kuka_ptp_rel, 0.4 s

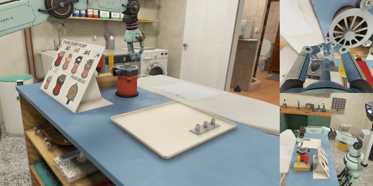R joints 1 59 29 3 74 -134, 747 -4 191, 24 5 -97, -66 74 -12, 1, tips 0 -8 146, 7 4 147, -8 5 147. Torso joints 312. Base. Camera -4 -854 358, 65 70 -31, 74 -67 4

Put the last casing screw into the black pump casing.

PTP_REL {A1 -0.02, A2 -0.96, A3 2.09, A4 0.01, A5 -1.13, A6 -0.05}
GRIP(0.0)
